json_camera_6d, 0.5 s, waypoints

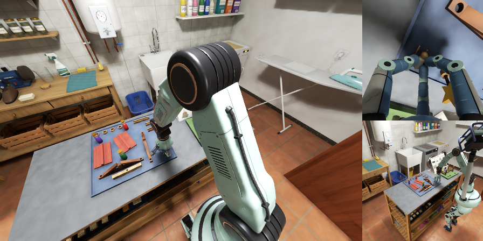R -90 183 716, 0 69 73, -45 -65 61, 10, tips 0 -16 146, 9 7 144, -8 7 144. Base. Camera 684, 0 -69 -73
{"arm": {"position": [-0.090, 0.183, 0.716], "rotation": [-0.894, 0.325, -0.309, -0.449, -0.652, 0.611], "gripper": 0.010, "thumb": [0.000, -0.016, 0.146], "index": [0.009, 0.007, 0.144], "middle": [-0.008, 0.007, 0.144]}, "base": [0.000, 0.000, 0.000]}

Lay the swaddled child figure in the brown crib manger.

{"arm": {"position": [-0.088, 0.151, 0.685], "rotation": [-0.899, 0.317, -0.301, -0.437, -0.655, 0.616], "gripper": 0.000, "thumb": [0.000, -0.011, 0.144], "index": [0.009, 0.005, 0.144], "middle": [-0.008, 0.005, 0.144]}, "base": [0.000, 0.000, 0.000]}
